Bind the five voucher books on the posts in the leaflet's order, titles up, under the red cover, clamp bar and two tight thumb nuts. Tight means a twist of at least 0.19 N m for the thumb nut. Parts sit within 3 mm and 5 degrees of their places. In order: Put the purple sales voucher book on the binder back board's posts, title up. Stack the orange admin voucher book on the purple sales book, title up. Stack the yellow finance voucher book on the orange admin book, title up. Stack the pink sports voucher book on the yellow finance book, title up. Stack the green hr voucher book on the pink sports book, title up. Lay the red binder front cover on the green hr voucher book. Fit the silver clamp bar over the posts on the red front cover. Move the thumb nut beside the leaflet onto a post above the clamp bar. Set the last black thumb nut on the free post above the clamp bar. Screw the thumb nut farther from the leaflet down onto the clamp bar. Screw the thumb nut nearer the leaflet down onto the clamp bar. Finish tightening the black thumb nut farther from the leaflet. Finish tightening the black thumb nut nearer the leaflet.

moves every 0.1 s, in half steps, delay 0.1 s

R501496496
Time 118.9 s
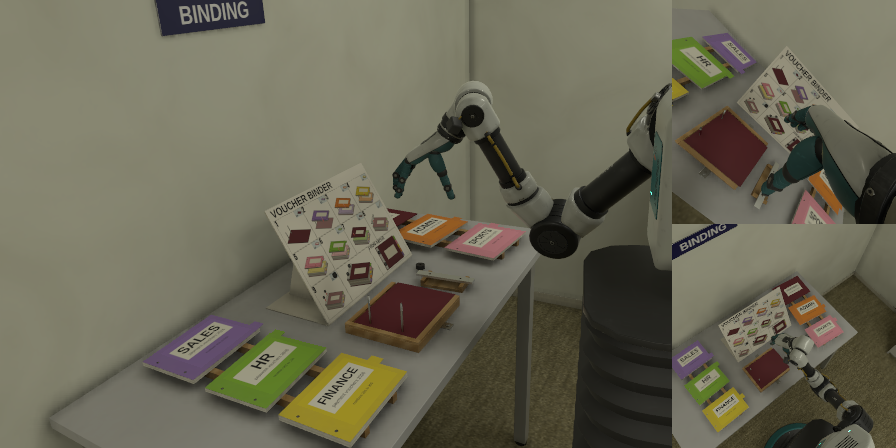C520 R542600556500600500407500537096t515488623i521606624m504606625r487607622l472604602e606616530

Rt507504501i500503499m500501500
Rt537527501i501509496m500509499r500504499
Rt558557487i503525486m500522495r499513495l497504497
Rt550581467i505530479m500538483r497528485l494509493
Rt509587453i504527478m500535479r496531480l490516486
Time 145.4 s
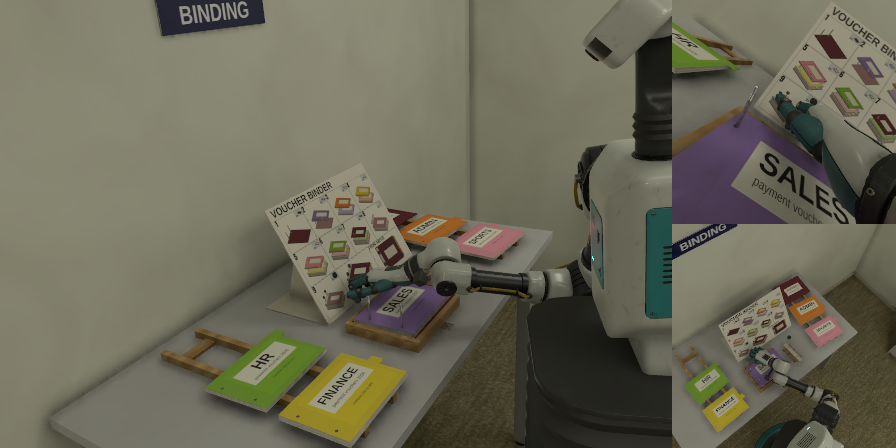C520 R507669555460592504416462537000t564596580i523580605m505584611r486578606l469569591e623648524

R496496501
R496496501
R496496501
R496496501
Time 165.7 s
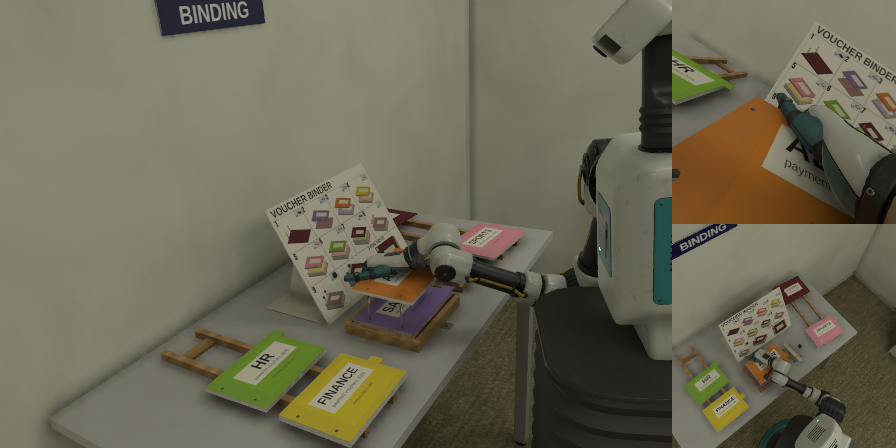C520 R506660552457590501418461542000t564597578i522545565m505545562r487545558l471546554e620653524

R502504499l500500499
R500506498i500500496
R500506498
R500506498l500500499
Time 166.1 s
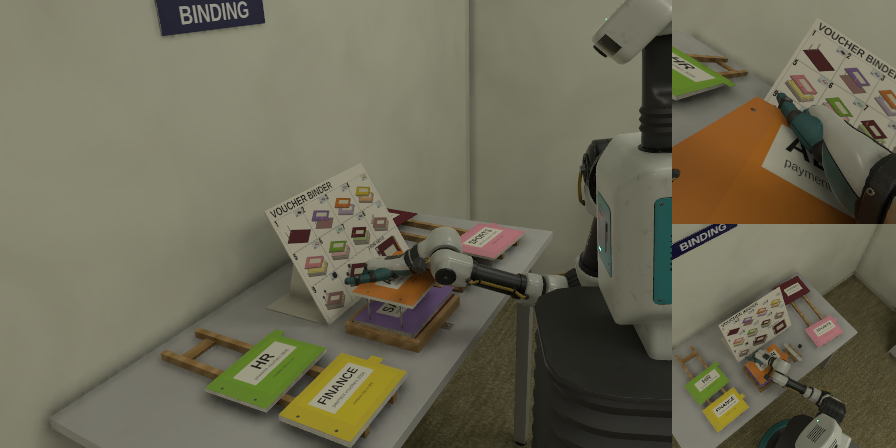C520 R506661552457590501418460541000t564597578i522545565m505545562r487545558l471546554e621653523

R500504498
R500504498
R502504499502500499500
R502506499503500497500l500500499
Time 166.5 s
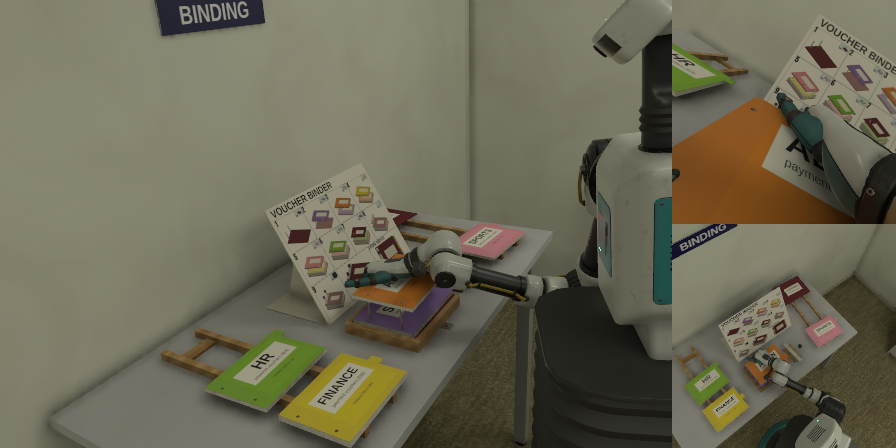C520 R506664553457590501418460541000t564597578i522545565m505545562r487545558l471546553e621653523

R502508499503500497500
R502508499505500497500
R502508499505500495500
R502506499505500495500
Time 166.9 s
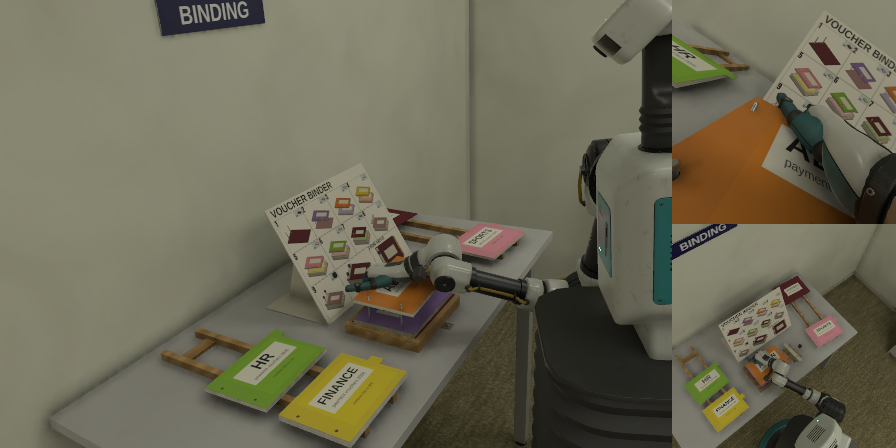C520 R506666553458591504417460540000t564597578i522545565m505545562r487545558l471545553e621653521

R502506500505500497500
R502506500505500497500
R502504499
hold
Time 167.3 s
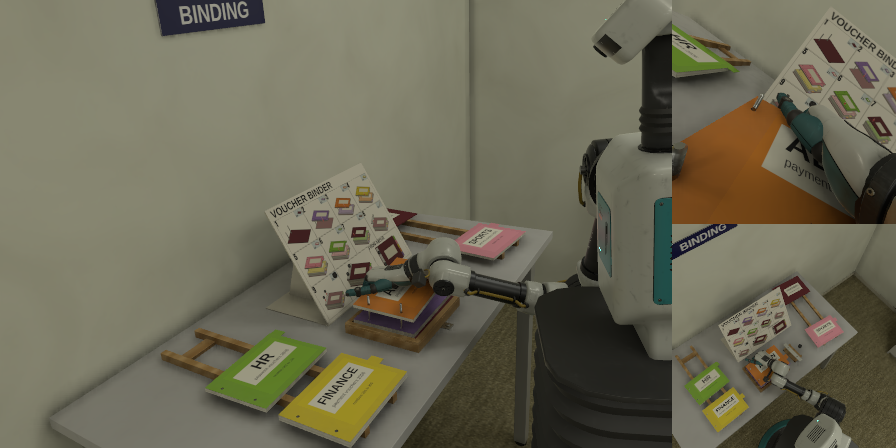C520 R507668553460592507417461539000t564597578i522545565m505545562r487545558l471545553e621654519

R500498498500500498500
R500496498
hold
R500496498500500500500i500500497m500501497r500501498
Ri500501510m500500512r501499511l501499509
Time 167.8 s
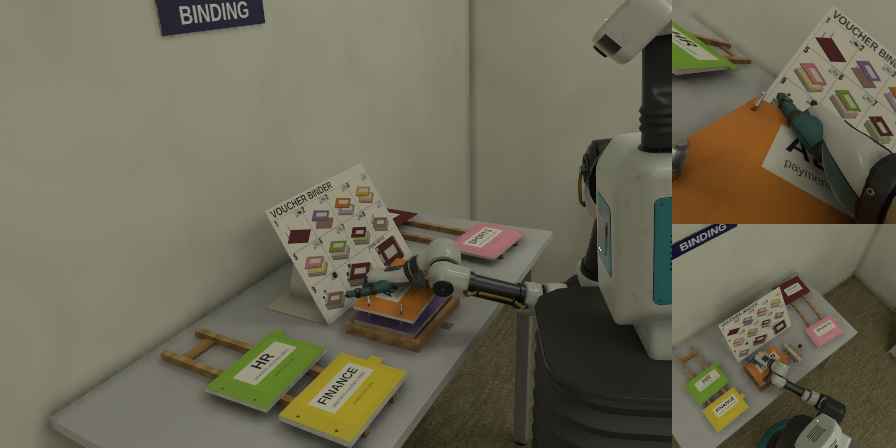C520 R507669553461592507416461539000t564597578i522545565m505545562r487545558l471545553e620654519

Ri500516531m500515537r500512536l500508529
R500494498i501532536m500537547r499529545l498522536
Ri501534527m500538535l496527526
Ri501520508l497523511
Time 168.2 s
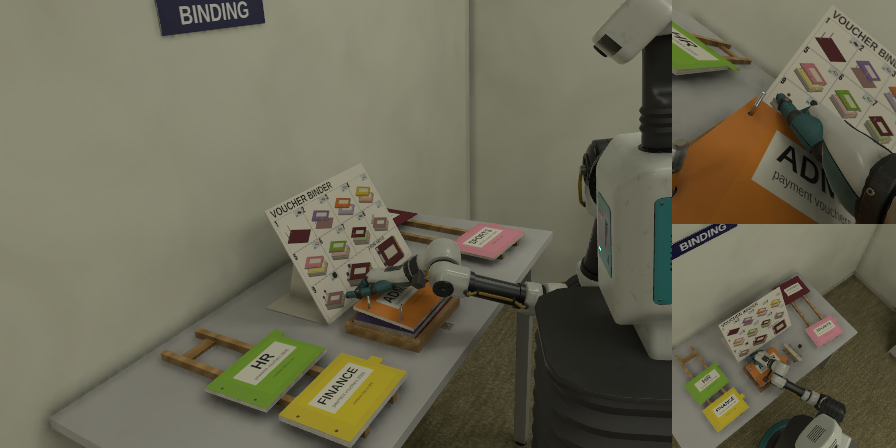C520 R507669553461592507416461539000t564596579i522558595m505557597r488554592l471551581e620654519

Ri500509502m500510502r500511503l499508502
Ri500503501r500506502l500499500
hold
R500498500
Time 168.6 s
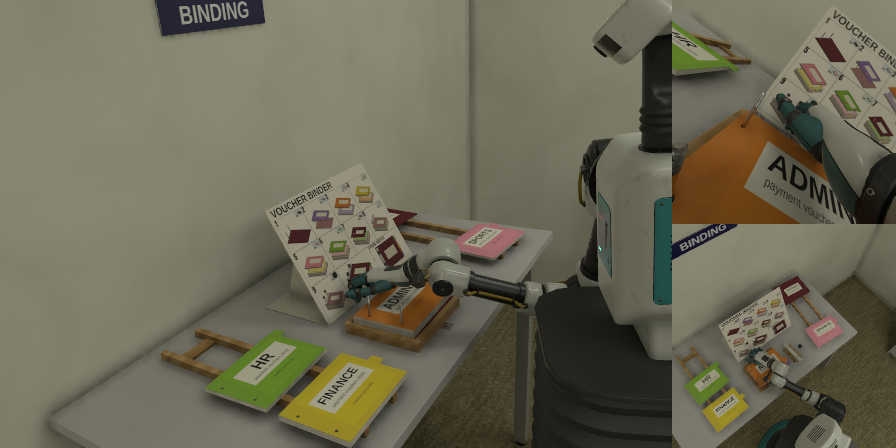C520 R507668553461592507416461539000t564596580i523580604m505584611r487577605l468571592e620654519

hold
R498496500
R498496500
R498496500
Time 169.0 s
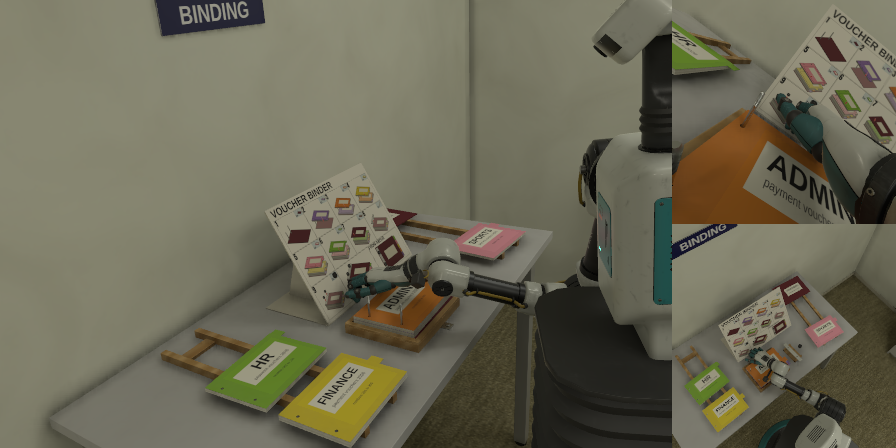C520 R506669554461592507416461539000t564596580i523581605m505584611r487578606l468569591e620654519

hold
R498496500
R498498501
R498498501
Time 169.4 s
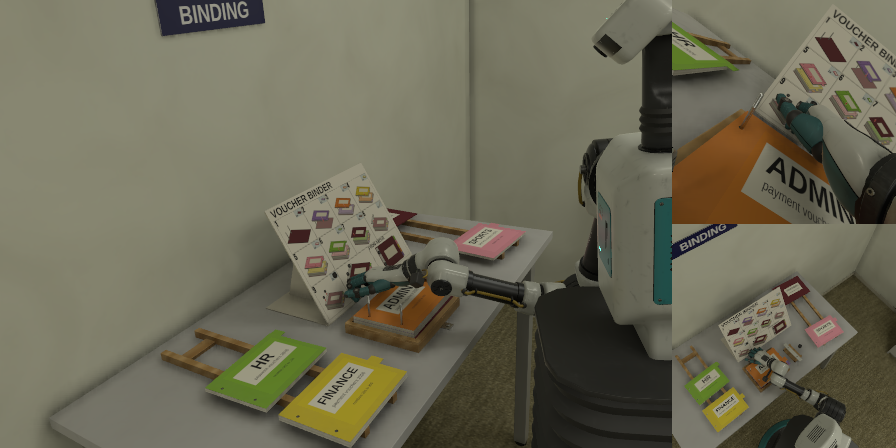C520 R506668554461592507416461539000t564596580i523581605m505584611r487578606l468569591e619654519

R498498500
R496496499
R496496501
R496496501
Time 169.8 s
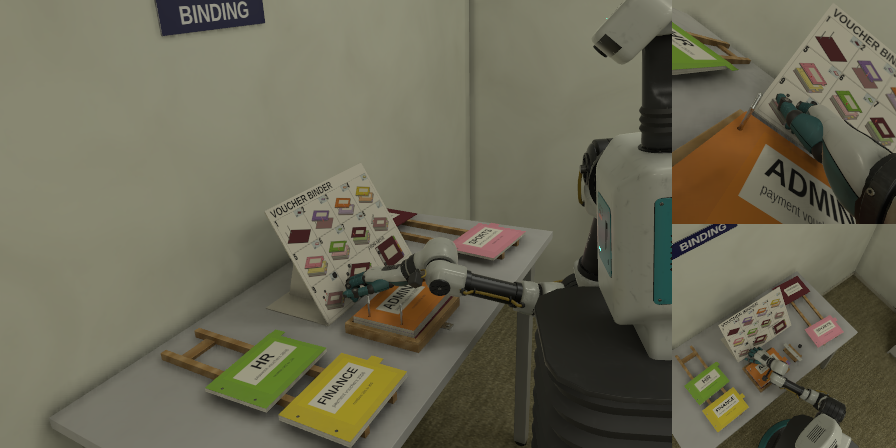C520 R505669554461592507416461539000t564596580i523581605m505584611r487578606l468569591e619654520

R498496501
R496496501
hold
R496496499
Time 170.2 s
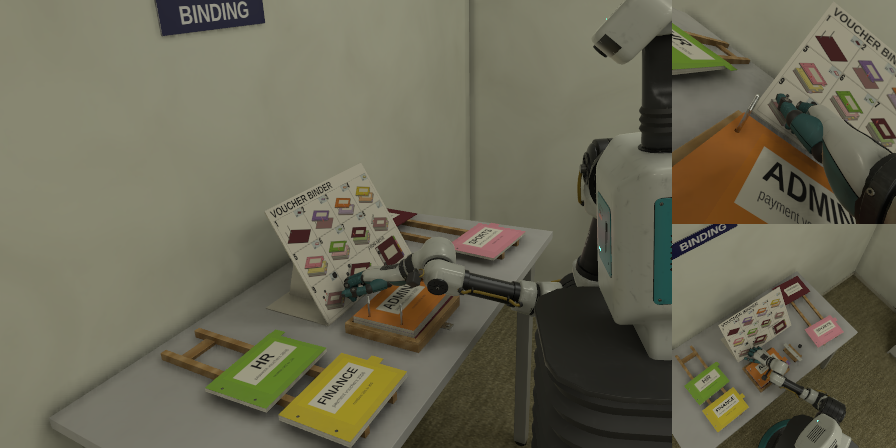C520 R504669555461592507416462539000t564596580i523581605m505584611r487578606l468569591e618654520

R498498501
hold
hold
R500496498
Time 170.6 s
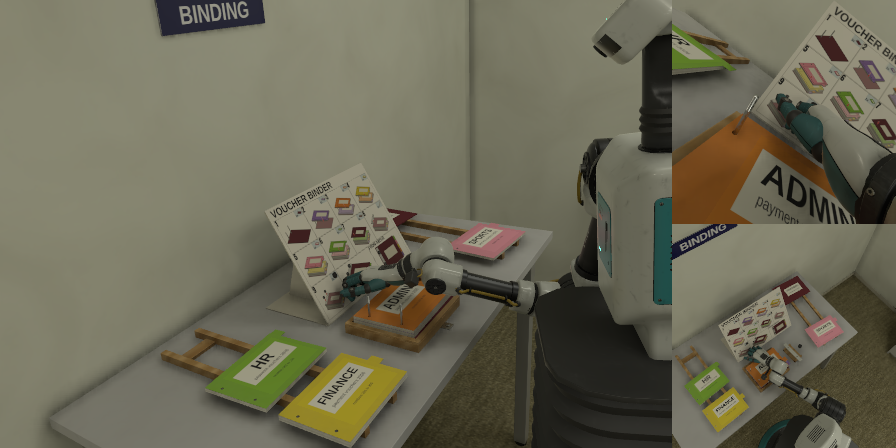C520 R504669556461592507416462539000t564596580i523581605m505584611r487578606l468569591e617654520

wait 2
R501490496
R501480496
R500466498503500503500
R499454498506496508500
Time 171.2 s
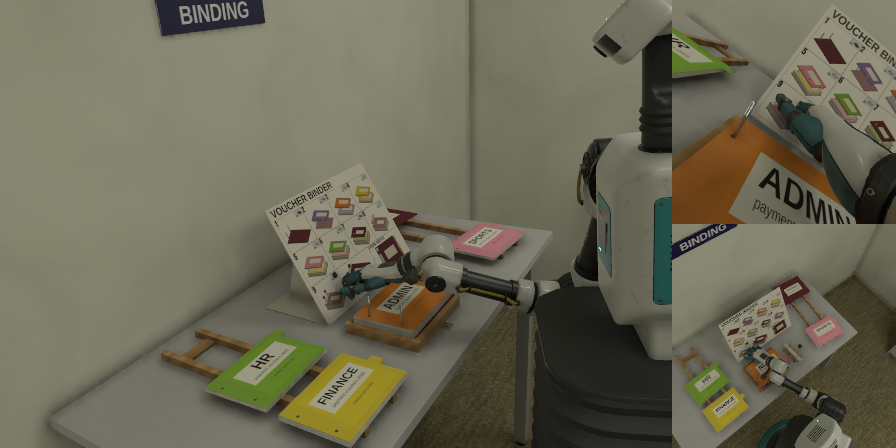C520 R503666555461592507416461539000t564596580i523581605m505584611r487578606l468569591e617654521

R497456495513492513500
R498466493518488519500
R499476494518488519500
R499482494515490514500
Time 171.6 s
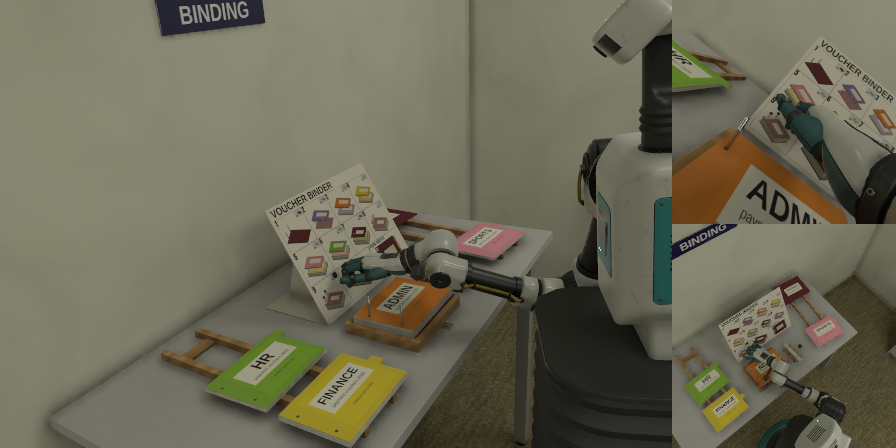C520 R502659555451586513419450529000t564596580i523581605m505584611r487578606l468569591e619653522

R499488496508494508500
hold
hold
hold
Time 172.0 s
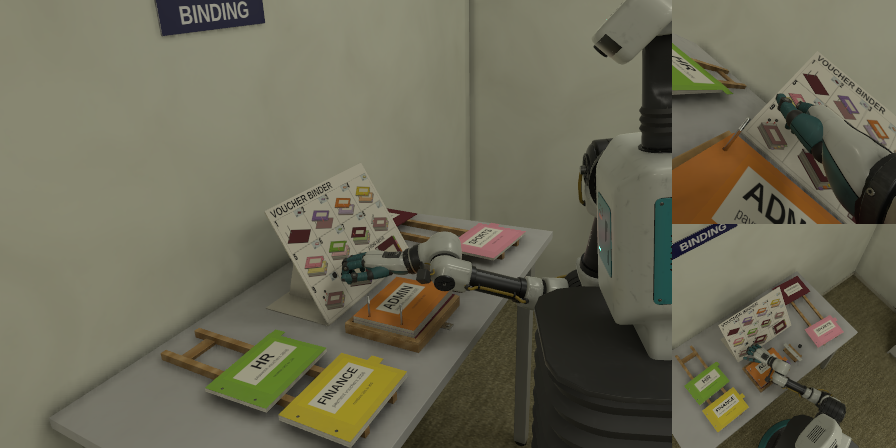C520 R502657555446583516421444524000t564596580i523581605m505584611r487578606l468569591e621653522

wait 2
B500503500
B501511500
B503523500
R498494491502500500500 B504534500
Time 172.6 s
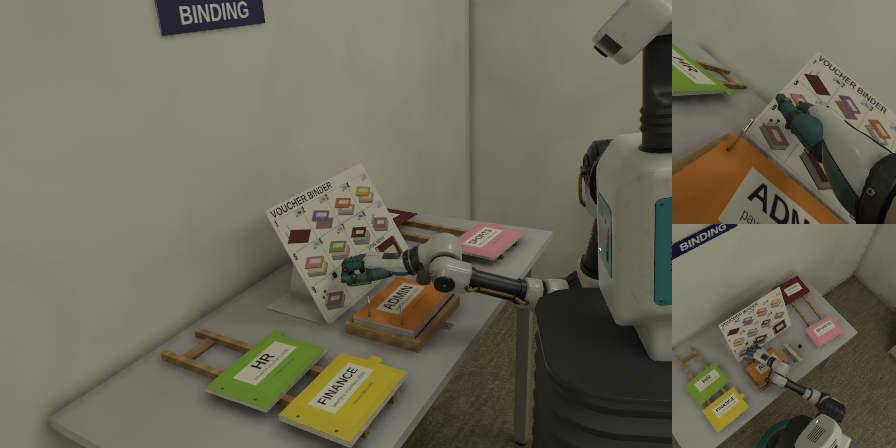C520 R502657553446583515421444524000t564596580i523581605m505584611r487578606l468569591e621653520

B505545501
B506553501
B507560500
B508564500
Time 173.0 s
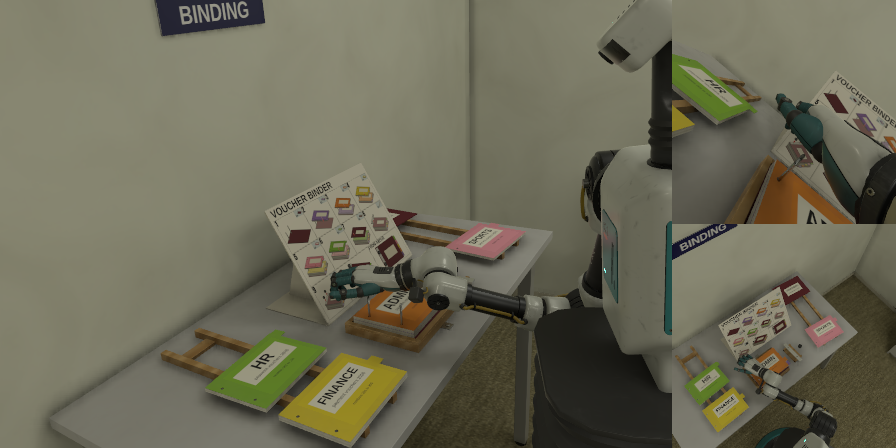C520 R495657533446583516421444523000t564596580i523581605m505584611r487578606l468569591e615653502

B508567501
B508567501
B507566501
B507563501
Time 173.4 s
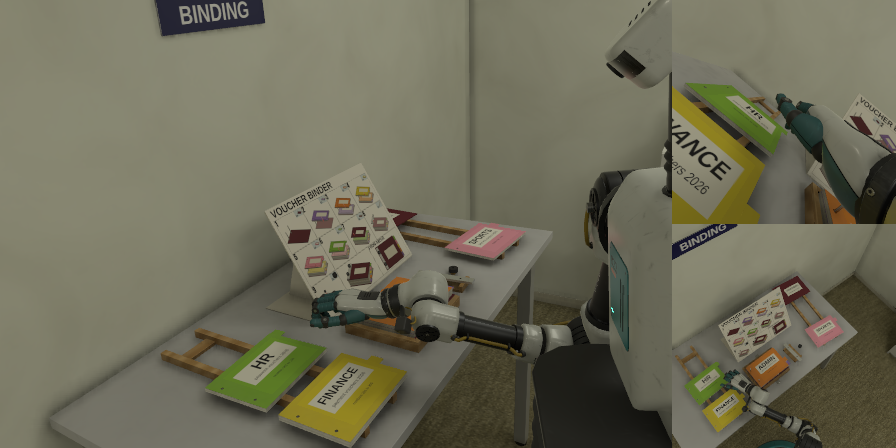C520 R485657506446583516421444523000t564596580i523581605m505584611r487578606l468569591e606653477

B507557500
B506549500
B504540500
B503530501
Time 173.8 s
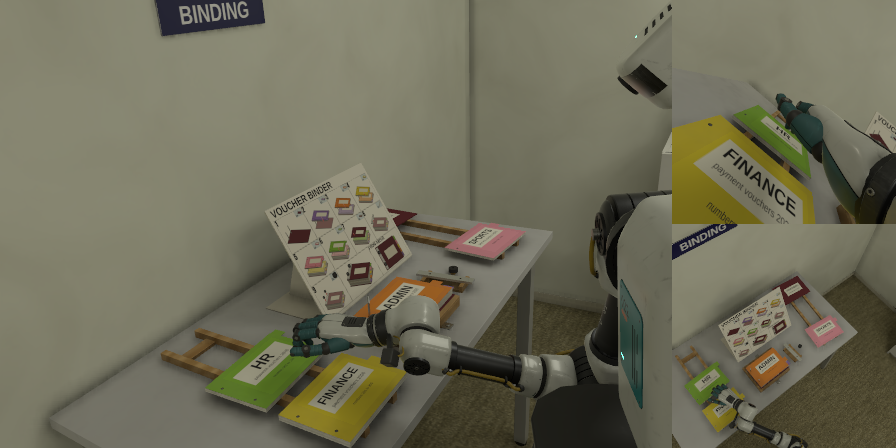C520 R478657483446583516420444523000t564596580i523581605m505584611r487578606l468569591e598653454

B502518500
B501507500
hold
hold
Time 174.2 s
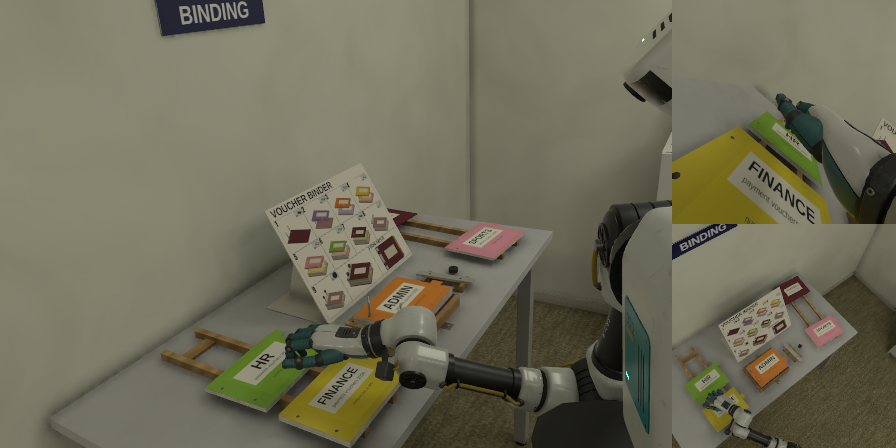C520 R476657477446583516420444523000t564596580i523581605m505584611r487578606l468569591e596653445

hold
hold
hold
hold
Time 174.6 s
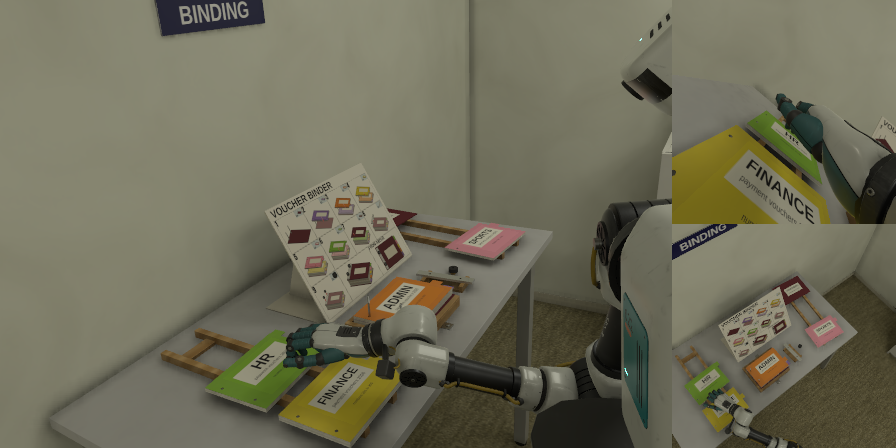C520 R476657477446583516421444523000t564596580i523581605m505584611r487578606l468569591e596653445

hold
R500500498
R500510500
R502524500
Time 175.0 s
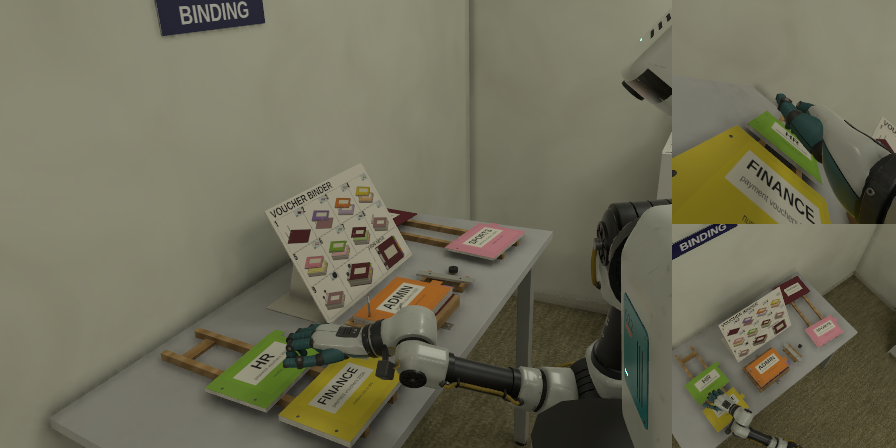C520 R476657477446583516421444523000t564596580i523581605m505584611r487578606l468569591e596653445

R501544504501500502500
R501556504
R501556502500500502500
R502546500
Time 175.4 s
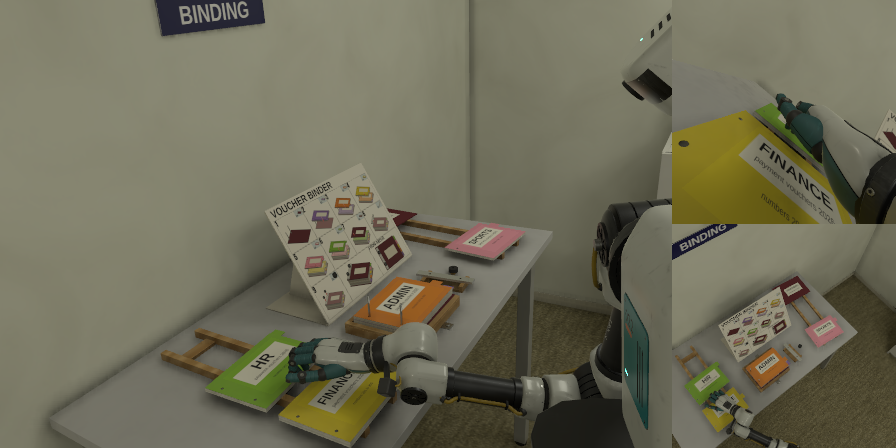C520 R476667478445582516421443523000t564596580i523581605m505584611r487578606l468569591e597654443

R502536499502500499500
R502524499505498495500
R502518499506498493500
R504516499506498493500m500485492r501487492
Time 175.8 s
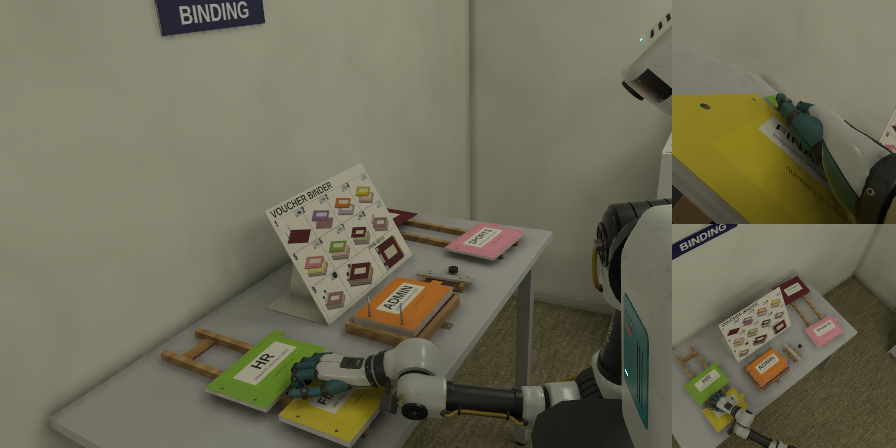C520 R476675479447583517420444521000t564596580i523581605m505584611r487578606l468569591e597654441

R503508497504498493500
R501500496500496492500i500497498m500490494r500491494l501497498
R499494498498496491500i500493495m500497498r500497498l501494495
R499494498498496491500i500492495m500496497r500496497
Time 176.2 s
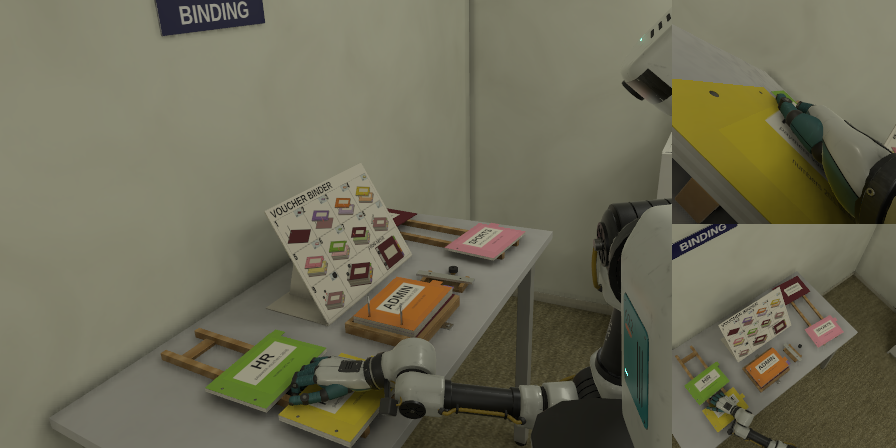C520 R477677479451586517416448519000t564596580i523579604m505570603r487566598l468568590e596654441

R497496495498496491500t497501500i500493496m500495496r500496497l501495497
R499498496498496489500t496502499i500494497m500495496r500496497l500496498
R499502494498494489500t496502499i500494497m500496496r500496497l500496498
R502504492498494491500t495502499i500494496m500496496r500496496l500497498
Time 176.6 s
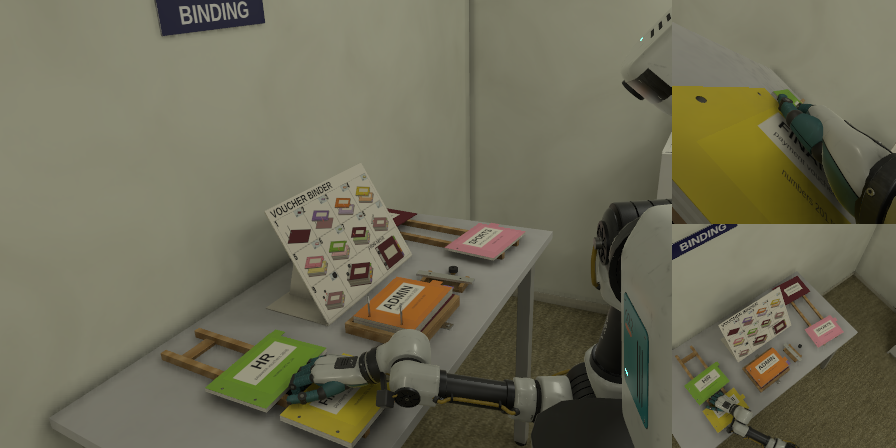C520 R477676478456589514413454517000t561597579i522571599m505565599r487561595l469561586e594654443

R502504492495496495500t495502499i500494496m500496495r500496496l501497497
R500502492492500498500i501494496m500496495r500496496l501497497
R500500490490502500500t497501500i501494496m500496495r500497496l501497497
R500496490487506501500i500495496m500496495r501497496l500497497
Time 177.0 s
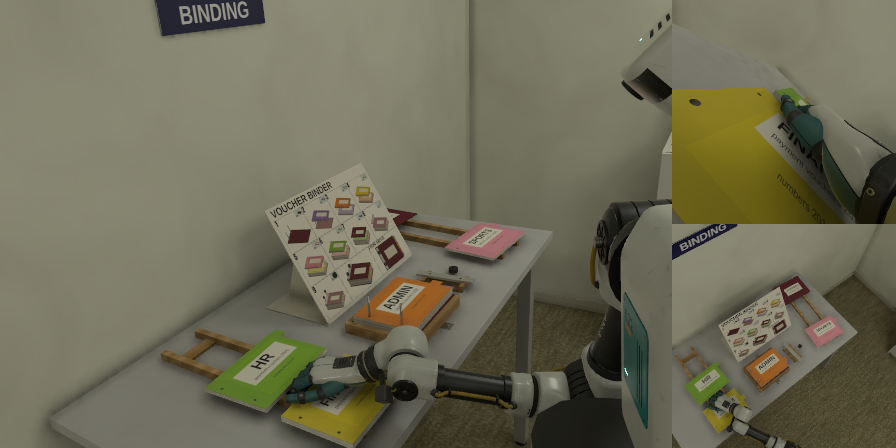C520 R476677478458590509411457518000t556600578i522565594m505560592r487556590l470558583e593653445

R500494490485506503500m500497496
R500494492484508506500i500497497m500497496r500498497
R499492494487512513500i500497497m500498496r500498497l500499499
R498492493490518518500t499500499m500498497
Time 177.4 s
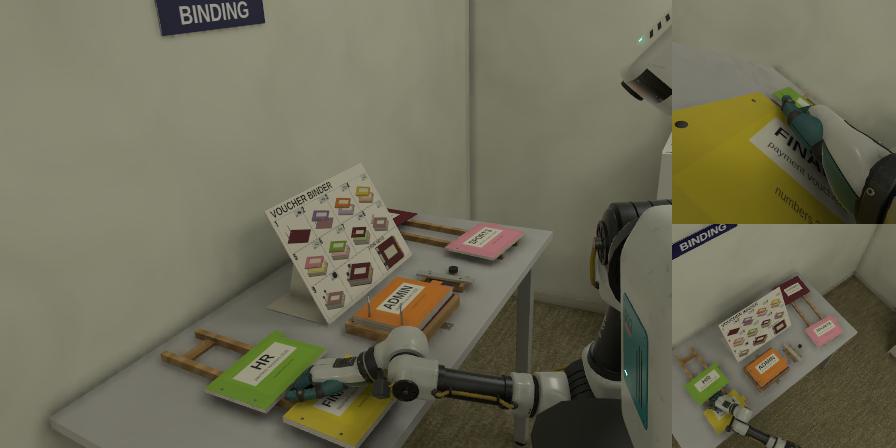C520 R476677476456590502414457527000t555600578i522560590m505556587r488553585l470556580e594653445

R495494495492520523500m500499498r500499498
R495494495495518521500i500498498m500499498r500499498l500499499
R497494495497512514500m500499498r500499498
R501494496i500498498m500499497r500499498
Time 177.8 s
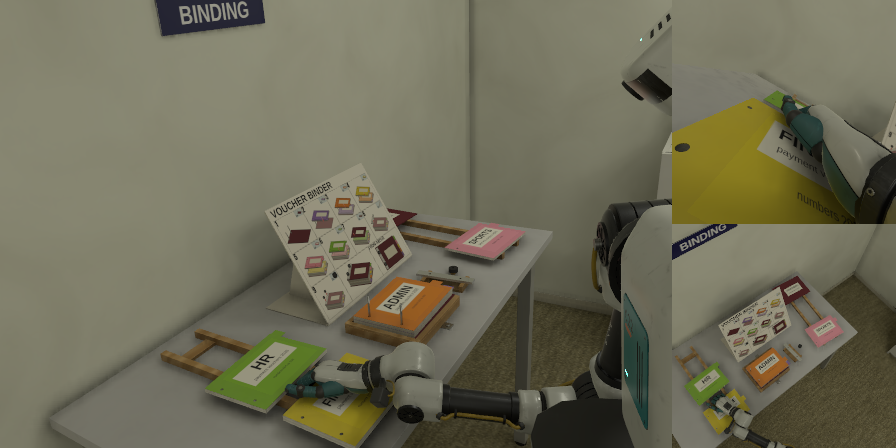C520 R475676475444583503425448540000t553600577i522557588m505554584r488551582l470555579e595655439

R500496498i500498497r500499497l501498498
R500494498i500498496m500499497r500499497
Ri500498496m500499497r500499497l500498498
Ri500498497m500499497r500499497
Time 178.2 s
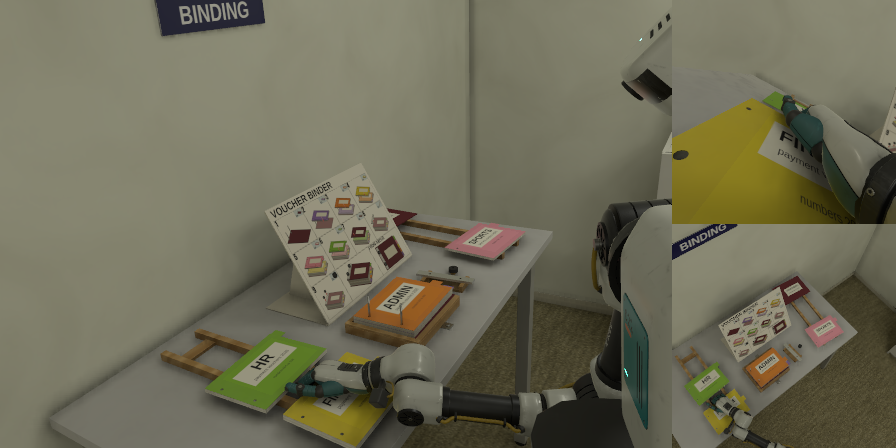C520 R474676475444583503426447541000t553600577i522555585m505553580r488550579l471553577e595655438

R502494499i500498497m500499496r500499497l500499499
Ri500498496r500499497l500499498
Ri500498496m500499497r500499497
R501494496i500498496m500499496r500499497
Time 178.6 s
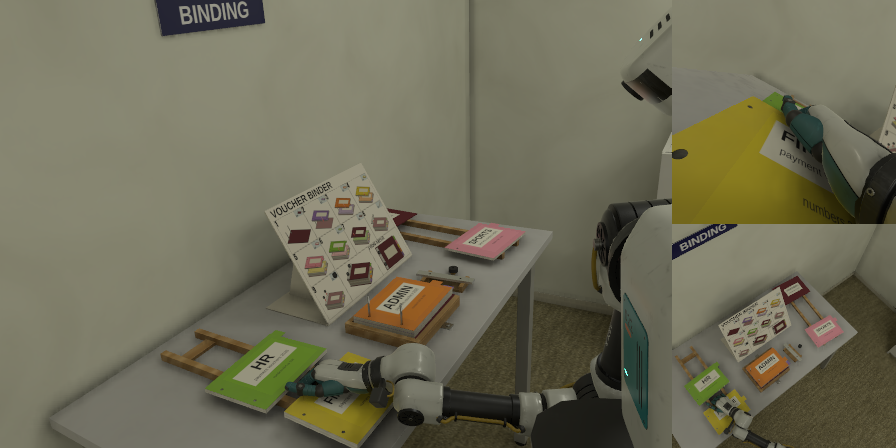C520 R475675475443582504426447541000t553600577i522552581m505551577r488549575l470551575e595655438

R500494498i500498496r500499497l500499498
R500494498i500499496m500499496r500499497
R502494499i500499496m500499496r500499497
Rt501500501i500499496r500500497l501499499
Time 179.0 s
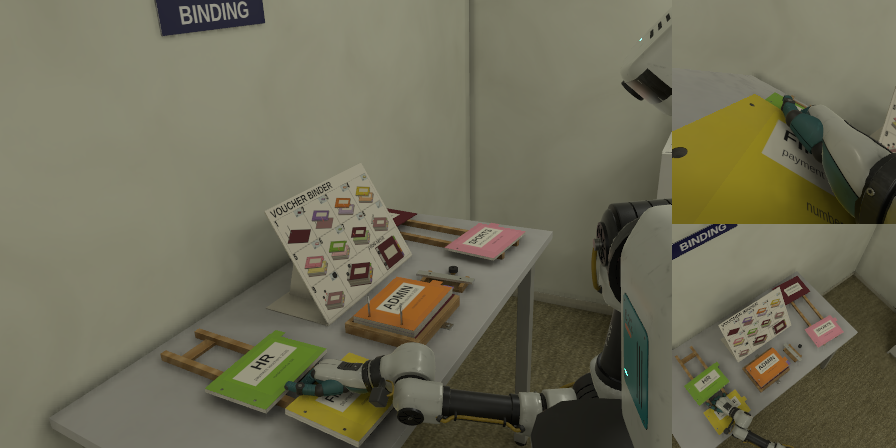C520 R474675475444582503426447541000t553600577i522550577m505550574r488548571l470551573e595655438

R500494498t504499501i500499496m500500496r500500497l501499498
R500492498t507498502m500500496r500500497
Rt508497502i500499496m500500496r500500497
Rt507497502m500500496r500500497l500499498
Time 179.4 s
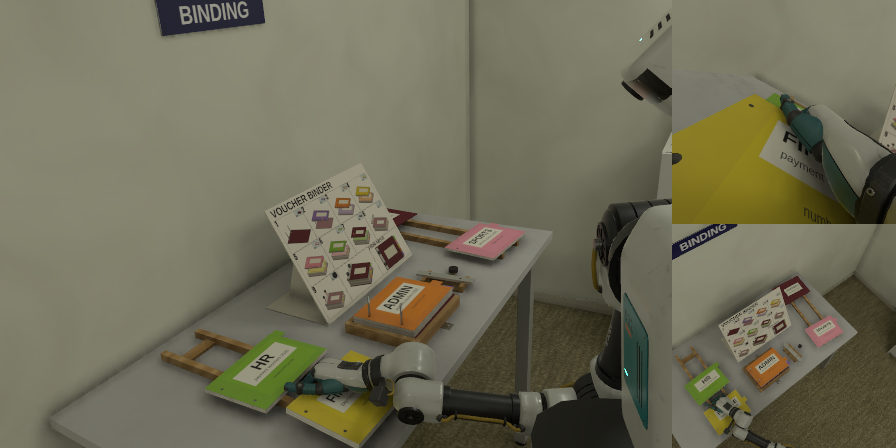C520 R474674475443582503426447541000t559599579i522549574m505548571r488547568l471550571e595655438

Ri500499496m500500496r500500497
R500494498m500500496r500500497
Ri501499496l500499498
R501492496m500500496r500500497
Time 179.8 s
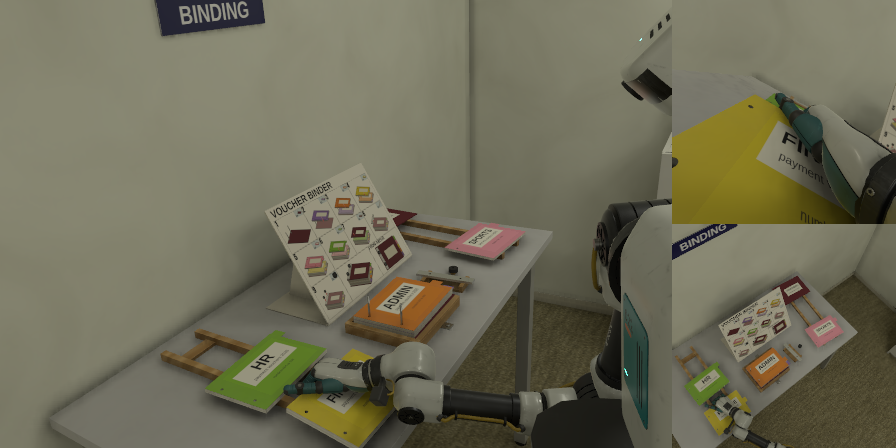C520 R474674475443582504426447541000t565596579i522547572m505547568r488547564l471549570e595655438

hold
R500492498500500500500i500500496m500500496l500499498
Rr499500497
Ri500500496m500500496
R502494499t499499501l500500498
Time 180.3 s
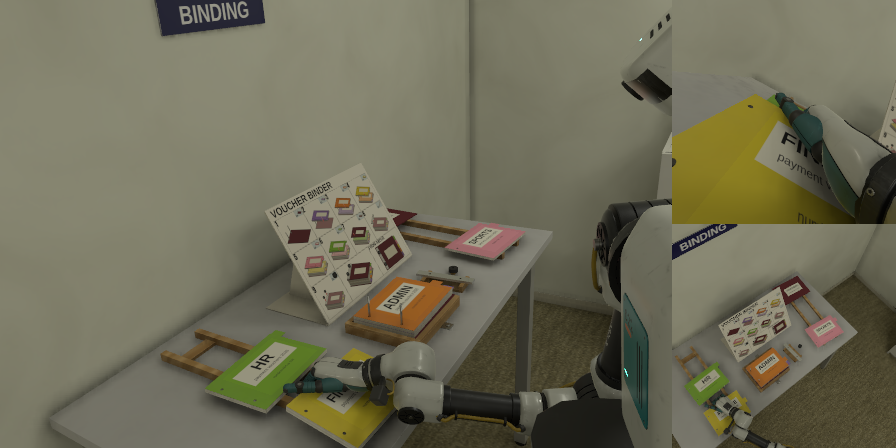C520 R474674475442582504426446541000t565597579i522547571m505546567r488546563l471548567e595655438

Ri500500496r500500497
Rm500500496
Ri500500496l500500499
Ri500500496l500500499
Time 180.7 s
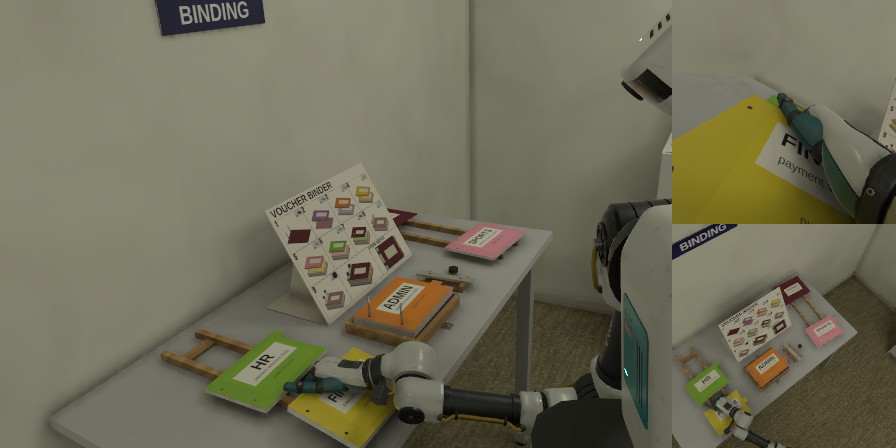C520 R474674475442582504426446541000t563597578i522546570m505545566r488545562l471548565e595655438

R500492498m500501496r500501497l500500499
R500486498499500496500i500500496l500500499
R500478498498498491500l500500499
R500470498496498489500l500500499
R500458502497498485500l500500499
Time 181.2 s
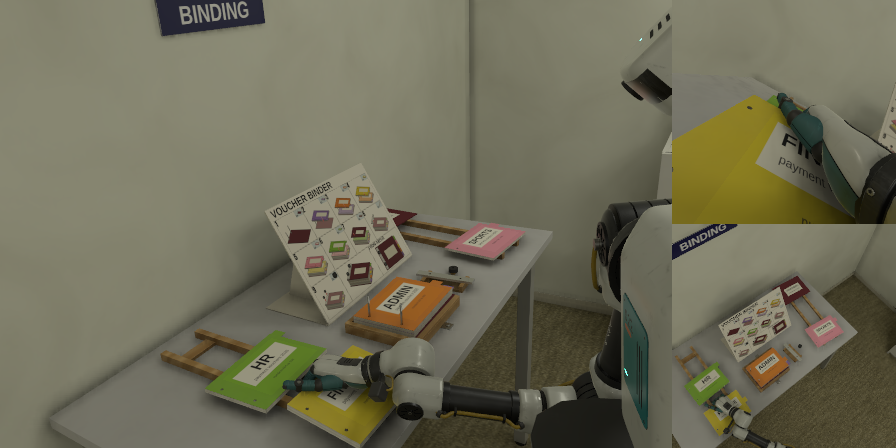C520 R474672475444583503425448541000t563597578i522545570m505545566r488545561l471548563e595655439

R498442510496498481500l500500499
R495438530497496479500l500500499
R492444558498496483500l500500499
R491456580498498489500l500500499
